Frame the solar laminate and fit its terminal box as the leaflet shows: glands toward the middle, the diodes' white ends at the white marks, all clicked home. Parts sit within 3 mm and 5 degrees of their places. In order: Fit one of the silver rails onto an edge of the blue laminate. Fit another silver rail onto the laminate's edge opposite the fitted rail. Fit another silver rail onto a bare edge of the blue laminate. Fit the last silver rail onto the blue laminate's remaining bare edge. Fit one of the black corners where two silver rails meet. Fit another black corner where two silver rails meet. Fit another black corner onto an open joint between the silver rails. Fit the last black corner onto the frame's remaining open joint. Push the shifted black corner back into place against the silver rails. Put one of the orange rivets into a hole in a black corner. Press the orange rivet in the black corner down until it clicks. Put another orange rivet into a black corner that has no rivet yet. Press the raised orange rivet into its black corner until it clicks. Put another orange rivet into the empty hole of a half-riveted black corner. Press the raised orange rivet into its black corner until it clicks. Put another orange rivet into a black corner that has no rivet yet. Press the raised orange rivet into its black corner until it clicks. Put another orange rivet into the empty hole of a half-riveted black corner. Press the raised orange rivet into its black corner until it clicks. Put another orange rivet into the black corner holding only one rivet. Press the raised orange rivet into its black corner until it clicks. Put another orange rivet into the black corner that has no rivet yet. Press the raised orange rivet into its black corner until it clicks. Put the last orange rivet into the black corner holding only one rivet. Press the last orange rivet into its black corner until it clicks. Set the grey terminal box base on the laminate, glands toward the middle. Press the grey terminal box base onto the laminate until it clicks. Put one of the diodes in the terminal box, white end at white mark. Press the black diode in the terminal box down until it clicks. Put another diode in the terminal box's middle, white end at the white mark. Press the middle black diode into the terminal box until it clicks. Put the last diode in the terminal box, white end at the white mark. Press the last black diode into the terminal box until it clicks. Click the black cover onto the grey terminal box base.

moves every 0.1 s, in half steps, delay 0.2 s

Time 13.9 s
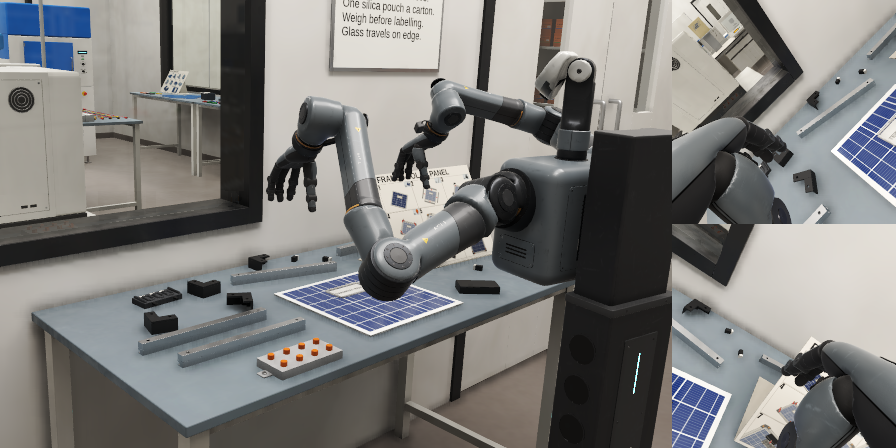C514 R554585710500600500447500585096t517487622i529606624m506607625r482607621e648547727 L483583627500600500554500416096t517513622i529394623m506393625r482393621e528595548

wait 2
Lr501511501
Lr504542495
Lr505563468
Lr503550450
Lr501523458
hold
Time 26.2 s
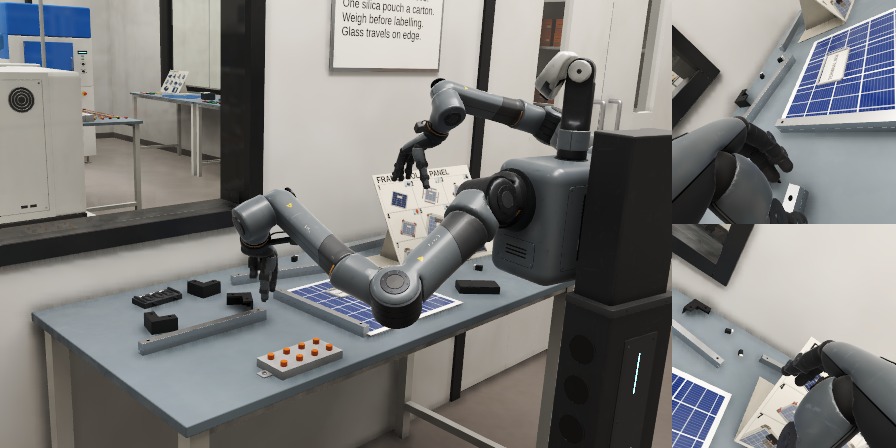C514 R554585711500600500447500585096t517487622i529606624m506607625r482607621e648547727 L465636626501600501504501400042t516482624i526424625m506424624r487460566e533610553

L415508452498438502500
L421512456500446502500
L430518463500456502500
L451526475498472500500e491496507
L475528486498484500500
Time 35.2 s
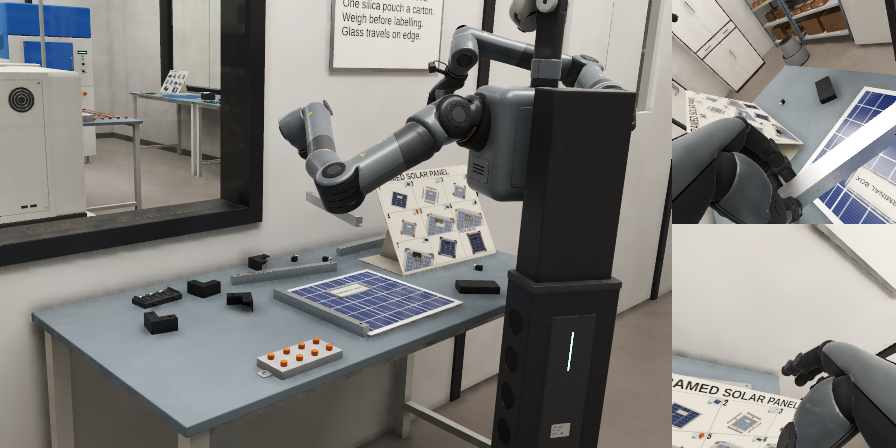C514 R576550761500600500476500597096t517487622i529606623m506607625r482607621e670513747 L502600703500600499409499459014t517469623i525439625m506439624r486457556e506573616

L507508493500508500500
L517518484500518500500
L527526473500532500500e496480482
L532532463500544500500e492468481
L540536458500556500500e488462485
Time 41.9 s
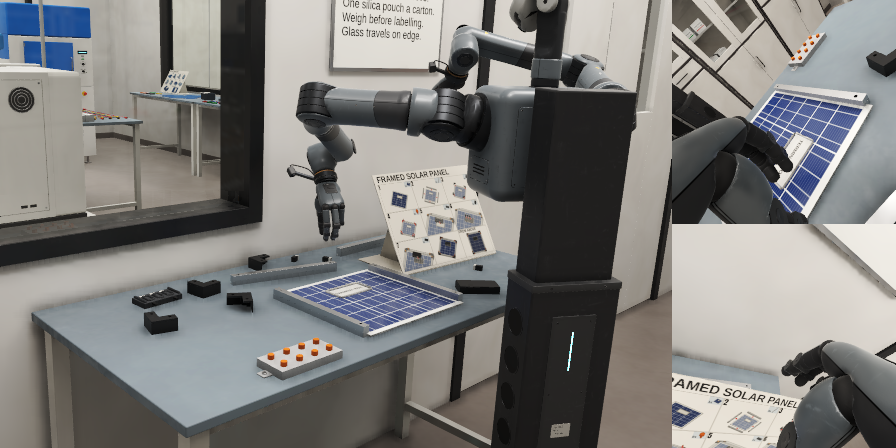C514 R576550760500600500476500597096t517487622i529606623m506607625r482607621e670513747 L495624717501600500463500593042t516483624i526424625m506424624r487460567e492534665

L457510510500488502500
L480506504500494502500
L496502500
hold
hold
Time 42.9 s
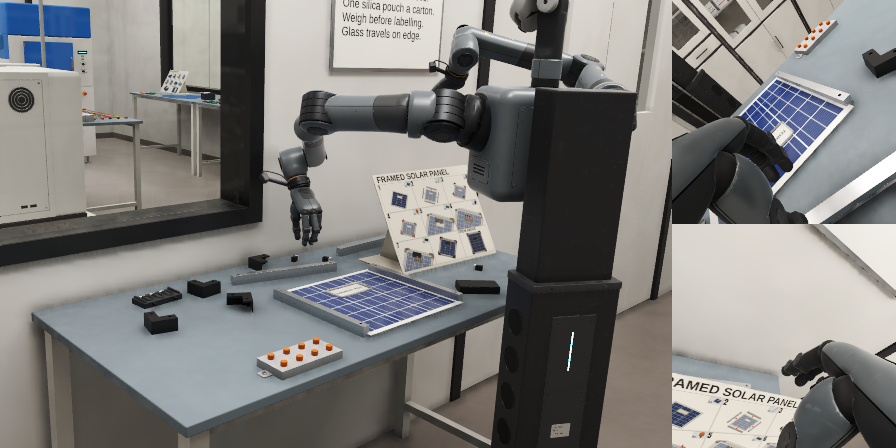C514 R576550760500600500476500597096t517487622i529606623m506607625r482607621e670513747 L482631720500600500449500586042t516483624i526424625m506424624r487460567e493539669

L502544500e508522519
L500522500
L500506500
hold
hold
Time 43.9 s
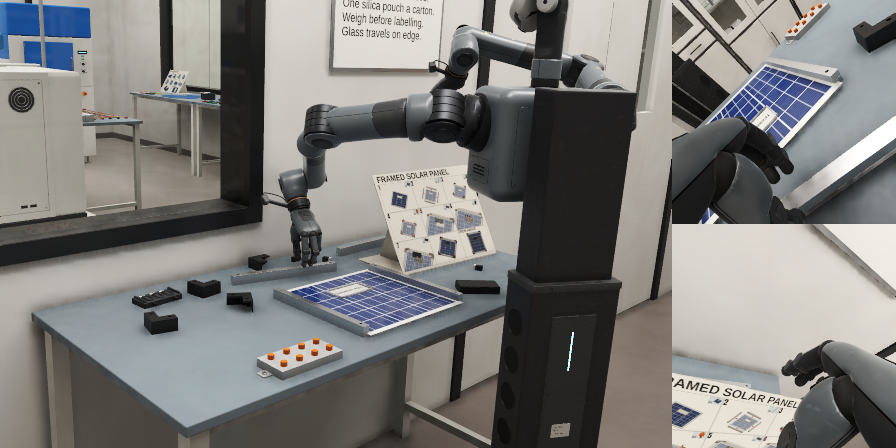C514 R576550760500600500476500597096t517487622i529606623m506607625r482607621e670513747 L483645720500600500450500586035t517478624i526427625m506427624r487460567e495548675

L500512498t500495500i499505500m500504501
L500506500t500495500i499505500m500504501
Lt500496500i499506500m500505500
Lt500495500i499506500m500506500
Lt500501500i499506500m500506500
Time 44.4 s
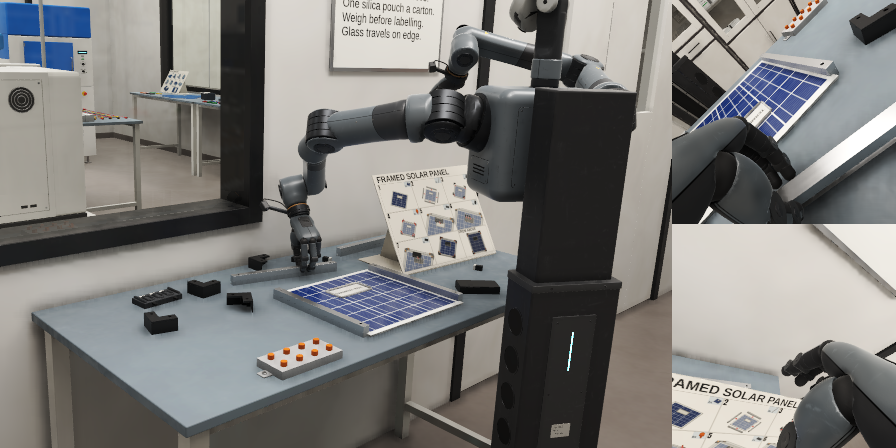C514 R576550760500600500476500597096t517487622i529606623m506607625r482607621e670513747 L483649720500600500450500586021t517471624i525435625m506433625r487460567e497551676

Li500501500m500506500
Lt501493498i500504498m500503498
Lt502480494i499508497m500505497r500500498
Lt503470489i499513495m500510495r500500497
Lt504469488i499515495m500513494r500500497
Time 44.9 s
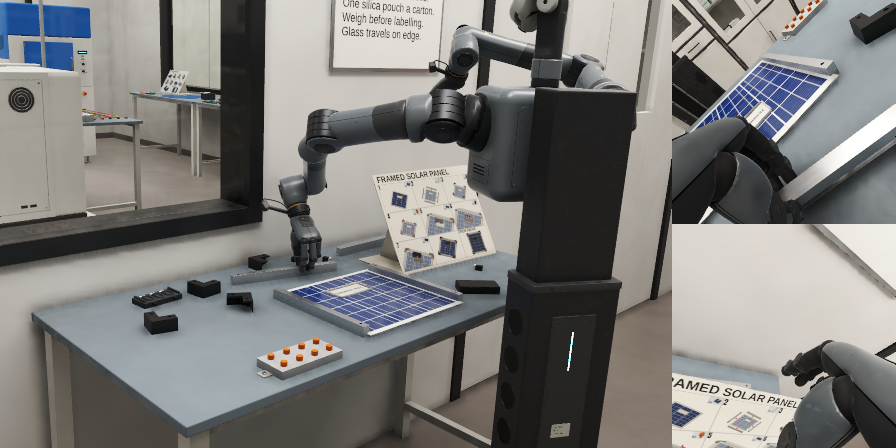C514 R576550760500600500476500597096t517487622i529606623m506607625r482607621e670513747 L483649720500600500450500586016t517471624i525439625m506439625r487460567e497551676

Li499516494r500500497
L500498498r500500497
L500490498r500500497
L500484500r500500497
L500480500
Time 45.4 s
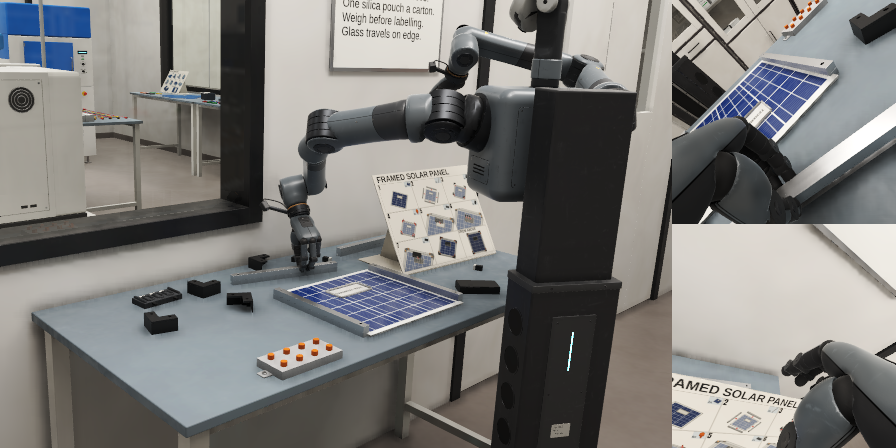C514 R576550760500600500476500597096t517487622i529606623m506607625r482607621e670513747 L483649720500600500450500587013t516468623i525439625m506439624r487460562e497551676

L500478500r500499497
L502476500
L502478500
L500486498r500499499
L500494500
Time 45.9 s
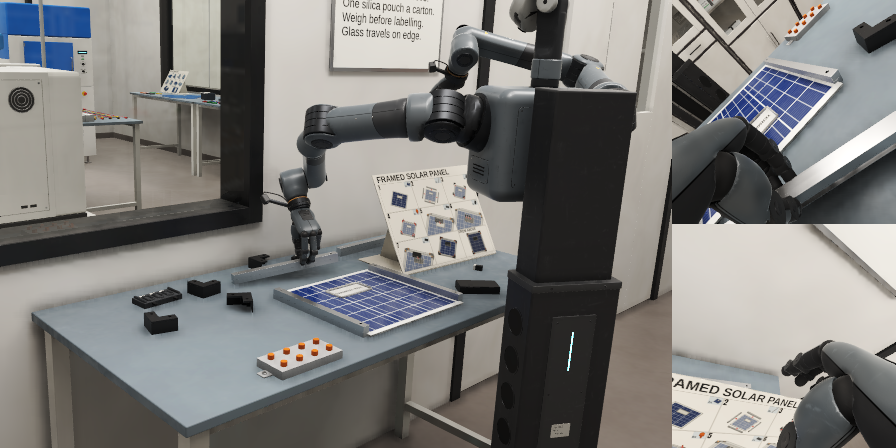C514 R576550760500600500476500597096t517487622i529606623m506607625r482607621e670513747 L483644720500600500450500586013t516468623i525439625m506439624r487459557e495548674

hold
hold
L502484502500498500500
L506470503500492500500
L515468511500476502500
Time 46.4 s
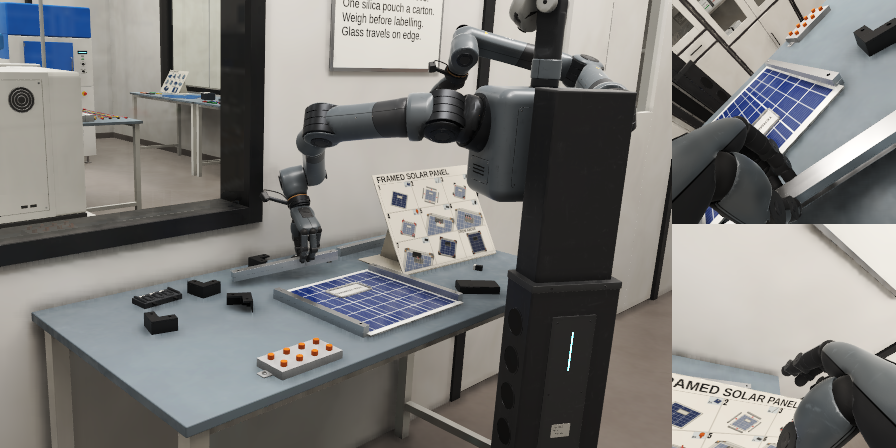C514 R576550760500600500476500597096t517487622i529606623m506607625r482607621e670513747 L483642720500600500450500586013t516468623i525439625m506439624r487458557e495547674

L524474516500460502500e496486498
L530480521500446500500e497484494
L533482525500436500500e495490490
L530482523500432500500e492488483
L530480519500432500500e491480473
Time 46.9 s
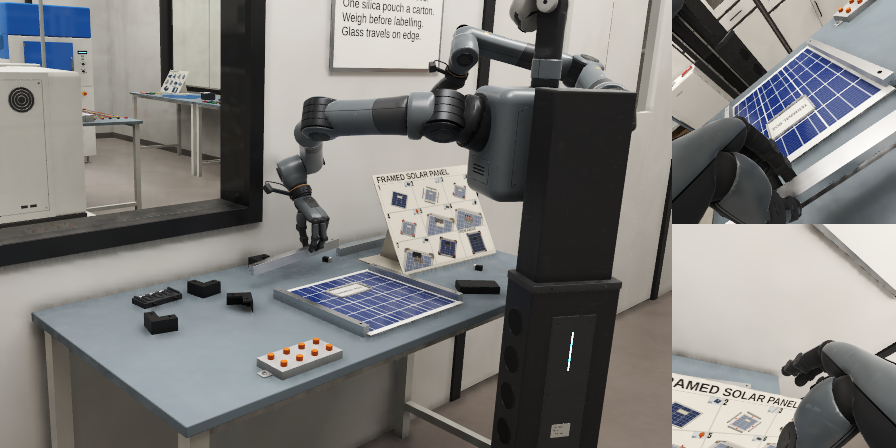C514 R576550760500600500476500597096t517487622i529606623m506607625r482607621e670513747 L488635724499600500424499565013t516468623i525439625m506439624r487458557e494543672

Re500498500 L530478521500432500500
L532482523500434500500e491480469
L532490521500442498500e491480473
L528490523502450498500
L526498518500464500500
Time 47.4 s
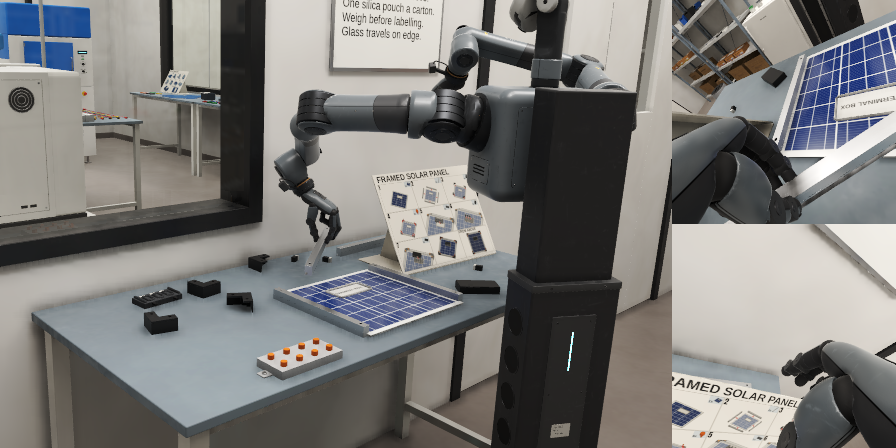C514 R576550760500600500476500597096t517487622i529606623m506607625r482607621e670513747 L497631731499600500400499508013t516468623i525439625m506439624r487458557e492539665

L519498512500476500500
L511498507
hold
hold
L500500498500500500500
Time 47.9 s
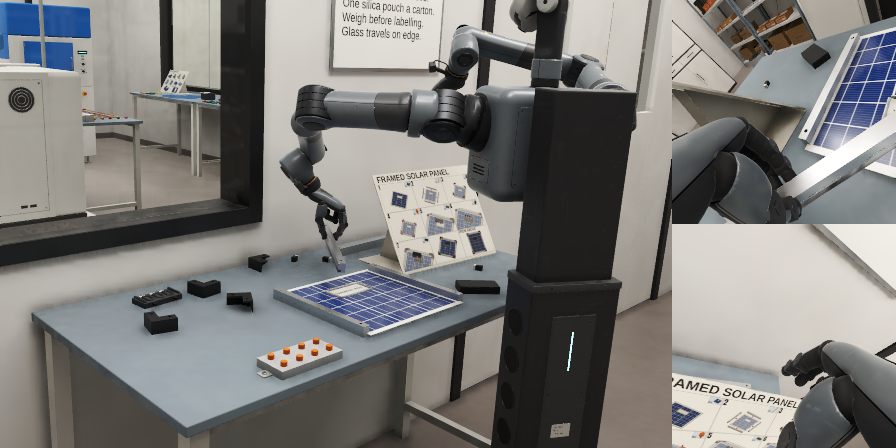C514 R576550760500600500476500597096t517487622i529606623m506607625r482607621e670513747 L501630735499600500401499484013t516468623i525439625m506439624r487458557e491536661

hold
B500500502
B500500512
B500500529
R498500498 L498498498 B499500546
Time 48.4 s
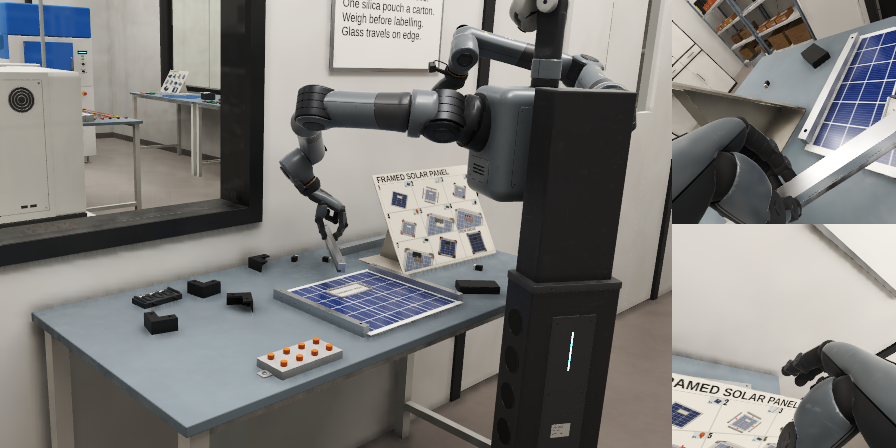C514 R576550760500600500476500597096t517487622i529606623m506607625r482607621e670513747 L501630734499600500401499483013t516468623i525439625m506439624r487458557e491536661

R493500495 B499500552
L495500494 B499500545
B500500528
hold
R511500509 L509496509
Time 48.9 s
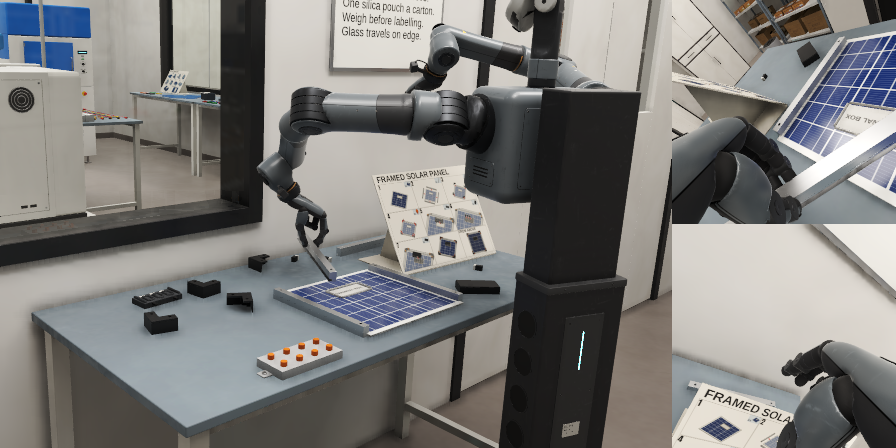C514 R557550750501600500461500592096t517487622i529606623m506607625r482607621e654513752 L487631712500600500405500468013t516468623i525439625m506439624r487458557e490536641

L507496507
hold
hold
hold
hold
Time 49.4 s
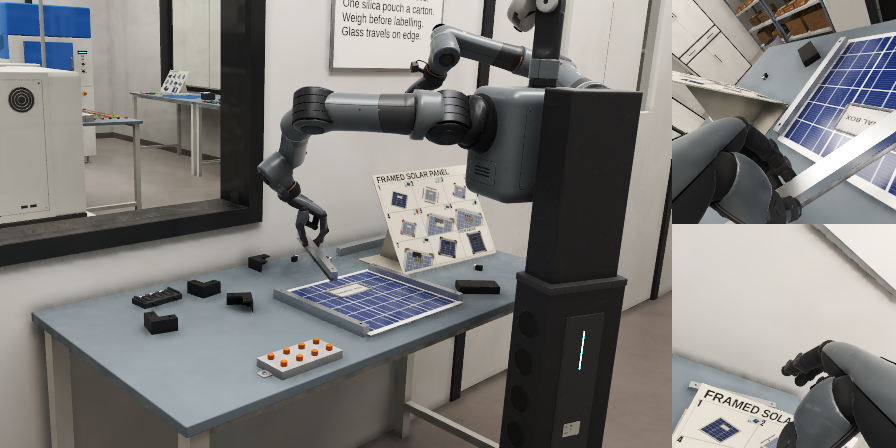C514 R558550752500600500461500592096t517487622i529606623m506607625r482607621e653513753 L488630714499600500405499468013t516468623i525439625m506439624r487458557e490536639

hold
hold
hold
L490498499500490500500
L480500498500480500500
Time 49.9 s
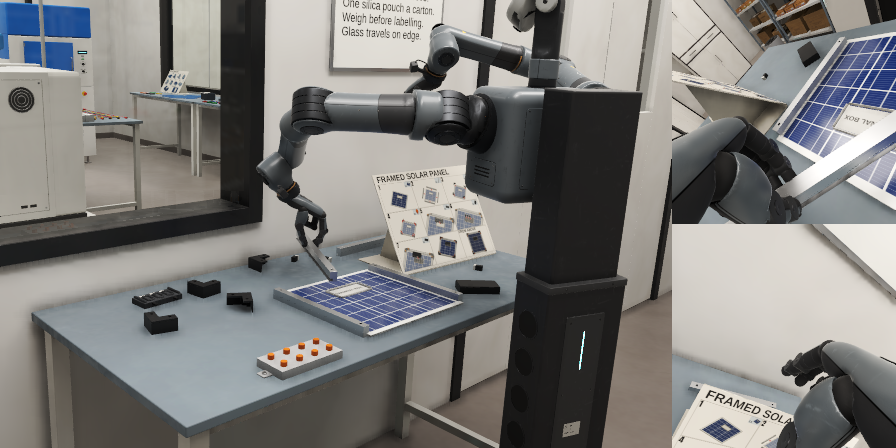C514 R558550751500600500461500592096t517487622i529606623m506607625r482607621e653513753 L488630713499600500405499468013t516468623i525439625m506439624r487458557e490536639

L472500499498466498500
L468498501498454498500
L460498502500442498500
L460498500500434498500
L460498498498430498500
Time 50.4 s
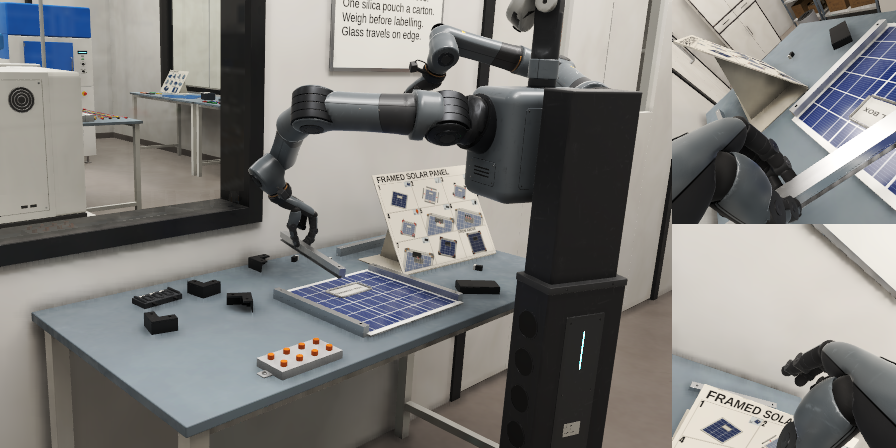C514 R558550751500600500460500592096t517487622i529606623m506607625r482607621e653513753 L481630713500600499419500442013t516468623i525439625m506439624r487458557e490535636

L462498498500430496500
L462500498500430496500e506474477
L464500500500432498500e504476483
L466498501500436498500e505476487
L470500499500438498500e505474491
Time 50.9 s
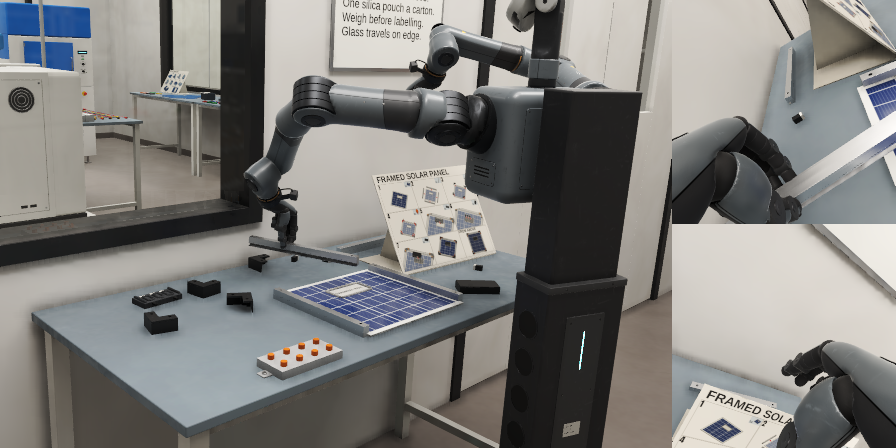C514 R558550751500600500460500592096t517487622i529606623m506607625r482607621e653513753 L470631713503600499470500404013t516468623i525439625m506439624r487458557e491530629

L476498498502452500500e504474500
L486498499502470500500e502484502
L490498499500478500500
L490500499500480498500
L490498499502482498500
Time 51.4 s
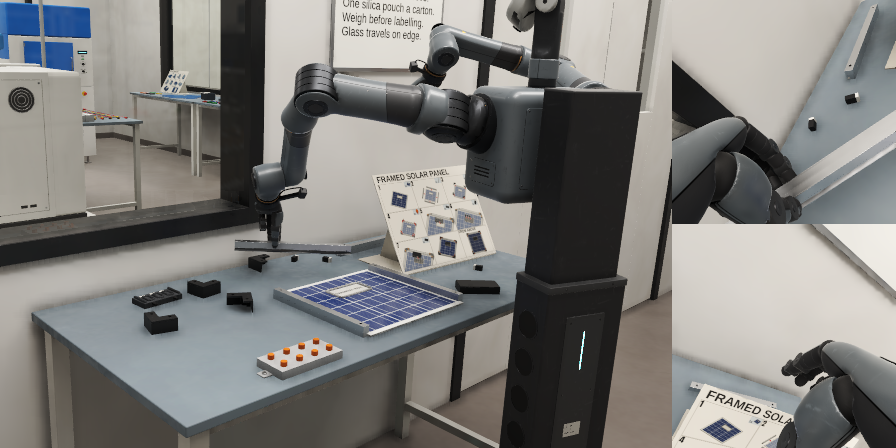C514 R558550751500600500460500592096t517487622i529606623m506607625r482607621e653513753 L464631713504600502513501401013t516468623i525439625m506439624r487458557e492524627

L492500499502484498500
L496500496500482500500
L497500492502476500500
L499500486502472498500
L505498485502468498500
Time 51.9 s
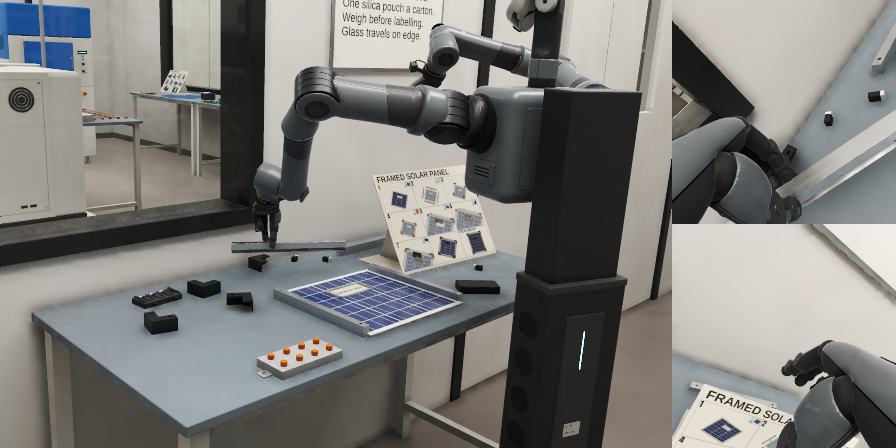C514 R558550751500600500460500592096t517487622i529606623m506607625r482607621e653513753 L461631713504600502530501405013t516468623i525439625m506439624r487458557e492526625

L519498484502458498500
L534500479502450500500
L559500470504458500500
L583504462504472500500
L584514459502486498500
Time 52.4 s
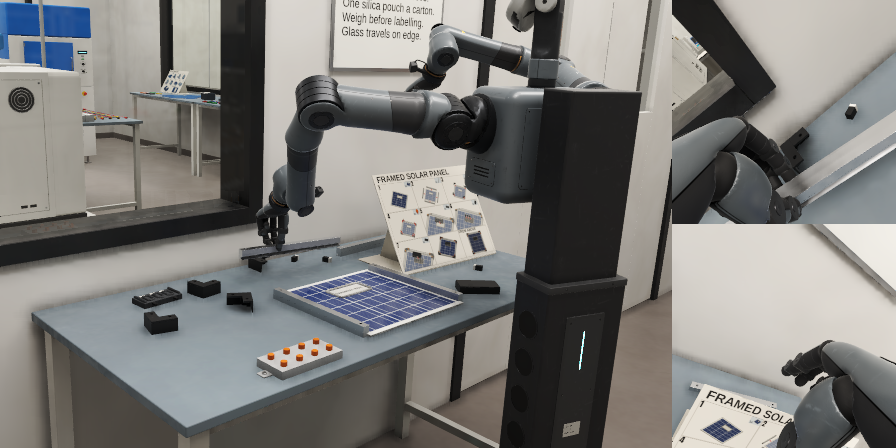C514 R558550751500600500460500592096t517487622i529606623m506607625r482607621e653513753 L466631707503600505562502422013t516468623i525439625m506439624r487458557e494530616

L575528464
L552546475
L535562484
L515558492
L506544495
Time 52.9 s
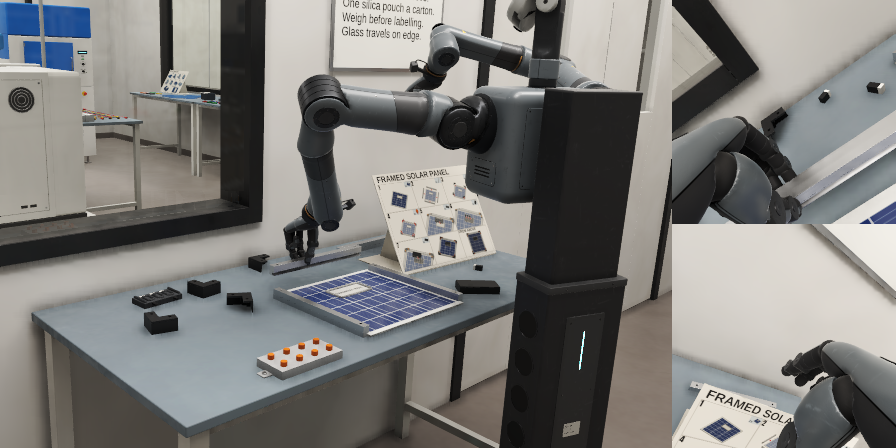C514 R558550751500600500460500592096t517487622i529606623m506607625r482607621e653513753 L485639699503600507569503428013t516468623i525439625m506439624r487458557e495529612

L502522498t506471488i499517494m500512495r500499500
hold
hold
hold
hold
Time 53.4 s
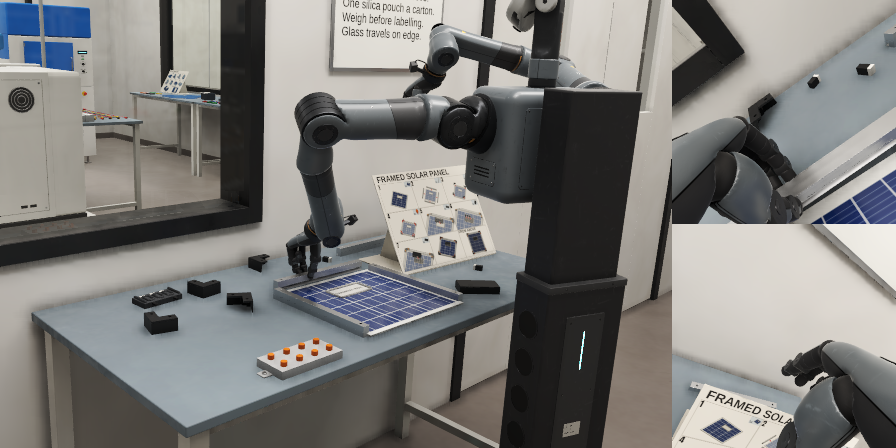C514 R558550751500600500460500592096t517487622i529606623m506607625r482607621e653513753 L486647698503600507569502428013t518468623i525439625m506439624r486457557e494538612

hold
L500500500502502500500
L502504500504506500500
L502508498504506500500
L500508498502504500500t503471489i499518493
L500506498
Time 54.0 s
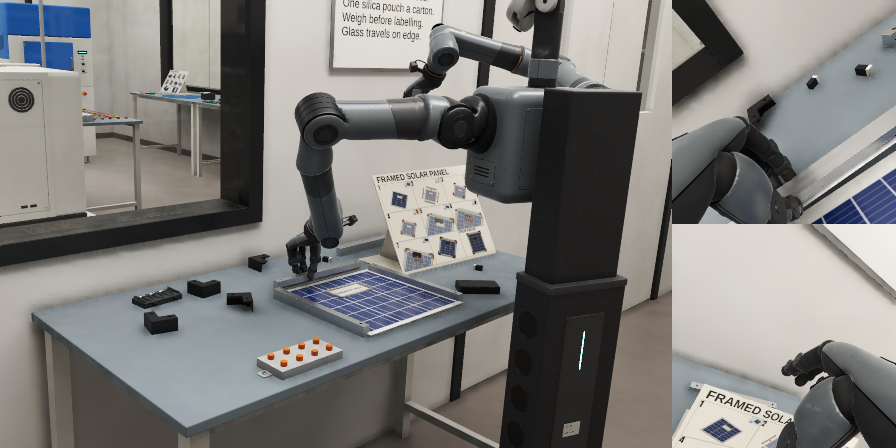C514 R558550751500600500460500592096t517487622i529606623m506607625r482607621e653513753 L486647698504600508568503427013t518468623i525438625m506439624r486457557e494538612

L502504498
L506502495
L508500495
L507500493
L507500491
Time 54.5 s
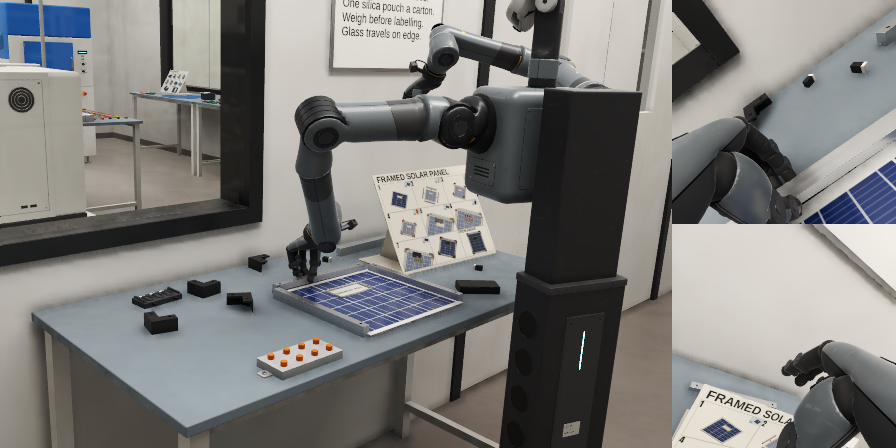C514 R558550751500600500460500592096t517487622i529606623m506607625r482607621e653513753 L487649697504600508566504425013t517468624i525439625m506439624r486457557e495540611

L505500493
hold
hold
L502502500500502500500t503478492i499514495m500509496
Lt501492498i500505499m500503499
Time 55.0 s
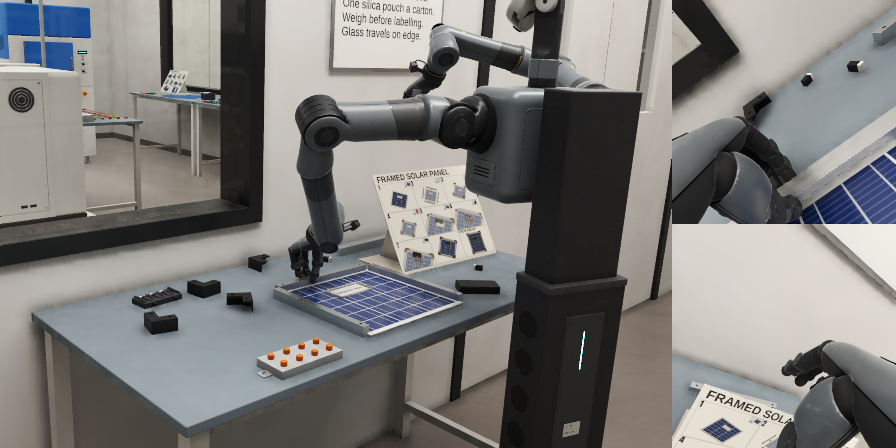C514 R558550751500600500460500592096t517487622i529606623m506607625r482607621e653513753 L488649696504600508567504425013t517468624i525438625m506439624r486457557e495539611

Lt500501500i500499500m500499500
Lt500501500i500499500m500499500
L500500500t500502500i500499500m500499500
L500496500t500502500i500499500m500498500
L500486500t500506499i501495499m500495499r500501501
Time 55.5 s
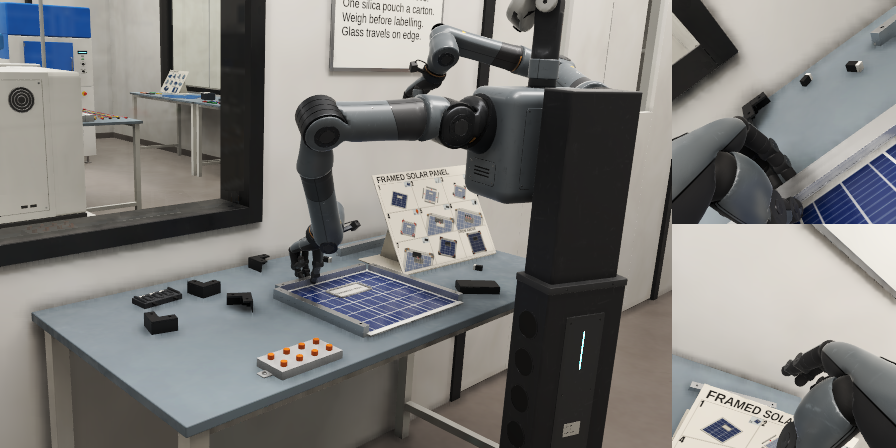C514 R558550751500600500460500592096t517487622i529606623m506607625r482607621e653513753 L488649696504600508566504425017t517470624i525436626m506437625r486457557e495539611

L500474500t500510500i501489499m500489500r500501505
L502460500t500508500i501492499m500492500r500503506
L500452500m500496500r500502507
L500458500t500501500r500501505
L500470500
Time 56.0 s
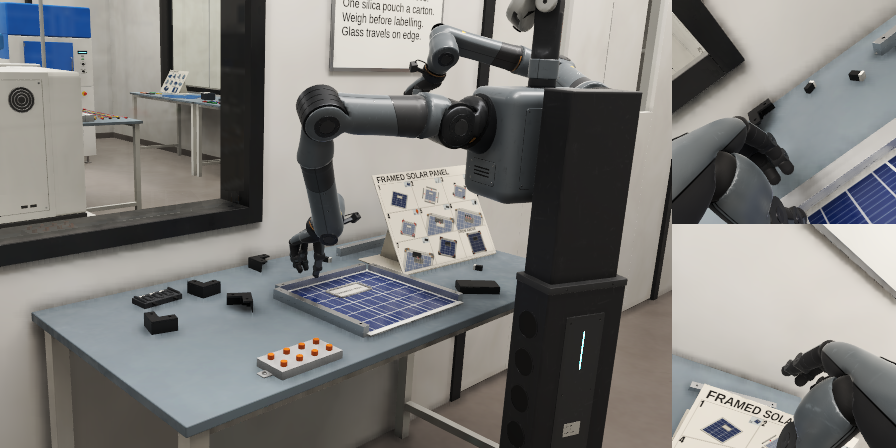C514 R558550751500600500460500592096t517487622i529606623m506607625r482607621e653513753 L488643696504600508566504425036t517479624i526427625m506427625r487460562e495534611

L500484500r500500502
Li500501500
hold
hold
Lt500501500i500498501m500501500
Lt500508501i501490502m500508496
